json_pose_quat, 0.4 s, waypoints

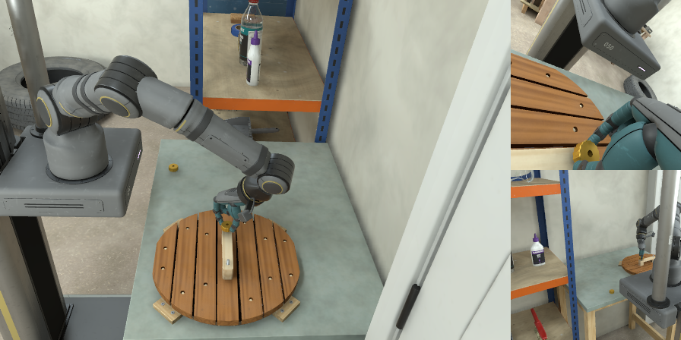R 408 -143 83, 0 0 -100, -75 66 0, 12, tips 13 22 104, 13 54 105, 5 38 53. Base. Camera 379 -878 759, 9 81 -58, 100 -6 7
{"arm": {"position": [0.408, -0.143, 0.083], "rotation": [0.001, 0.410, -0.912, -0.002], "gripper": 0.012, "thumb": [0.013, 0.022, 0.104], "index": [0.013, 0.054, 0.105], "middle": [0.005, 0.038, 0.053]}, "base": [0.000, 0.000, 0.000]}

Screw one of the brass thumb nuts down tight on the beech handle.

{"arm": {"position": [0.408, -0.143, 0.081], "rotation": [0.001, 0.515, -0.857, -0.001], "gripper": 0.014, "thumb": [0.013, 0.019, 0.104], "index": [0.013, 0.055, 0.105]}}
